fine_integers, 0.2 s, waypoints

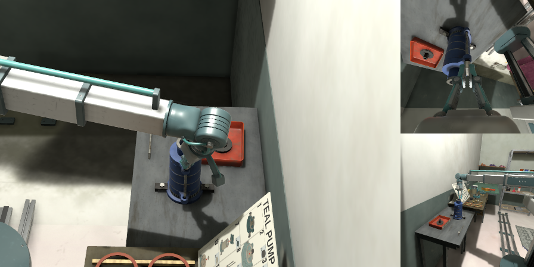R 761 -70 164, -23 34 -91, -83 -56 0, 5. Base. Camera 745 -977 1252, 3 68 -73, 100 0 4
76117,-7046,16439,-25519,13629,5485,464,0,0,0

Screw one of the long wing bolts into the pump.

76117,-7046,15739,-25569,13690,5375,23,0,-64,-1
